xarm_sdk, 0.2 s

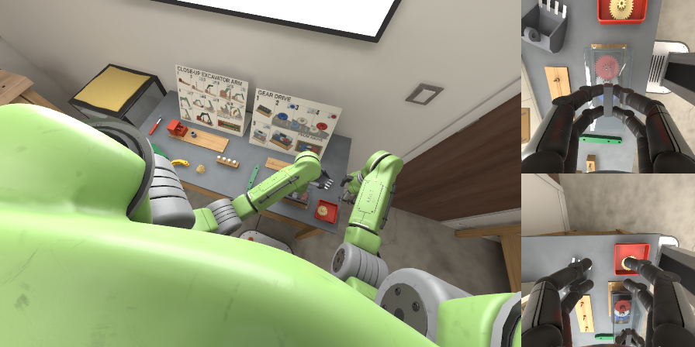R 447 -229 148, 0 0 -100, -100 -5 0, 45, tips 19 -30 146, 18 31 147, -18 31 147, -18 -31 147. L 389 -27 128, 7 -3 -100, -100 -4 -7, 7, tips 18 11 146, 18 -12 146, -18 -11 146, -18 12 145. Base. Camera 88 22 866, 39 16 -91, 38 -93 0
right.set_servo_cartesian([446.8, -229.4, 148.4, -179.9, 0.1, -87.0])
right.set_gripper_position(305)
right.move_thumb(18.8, -30.4, 146.1)
right.move_index(18.4, 30.9, 146.6)
right.move_middle(-18.4, 31.4, 147.0)
right.move_ring(-18.4, -31.2, 146.7)
left.set_servo_cartesian([389.2, -27.3, 128.0, -176.2, -1.8, -88.0])
left.set_gripper_position(47)
left.move_thumb(18.2, 11.4, 146.1)
left.move_index(18.4, -11.5, 145.8)
left.move_middle(-18.4, -11.1, 145.8)
left.move_ring(-18.4, 11.9, 145.4)
base.move(0.0, 0.0, 0.0)

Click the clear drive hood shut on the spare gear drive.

right.set_servo_cartesian([446.8, -229.1, 148.4, -179.9, 0.1, -87.0])
right.set_gripper_position(307)
right.move_thumb(18.8, -30.4, 146.0)
right.move_index(18.4, 31.4, 146.5)
right.move_middle(-18.4, 31.5, 146.9)
right.move_ring(-18.4, -31.1, 146.7)
left.set_servo_cartesian([389.0, -27.4, 119.4, -176.1, -2.3, -87.5])
left.set_gripper_position(0)
left.move_thumb(17.8, -18.8, 128.9)
left.move_index(19.4, 31.2, 112.9)
left.move_middle(-17.4, 30.0, 117.8)
left.move_ring(-17.4, -29.0, 115.5)
base.move(-0.1, 0.0, 0.0)
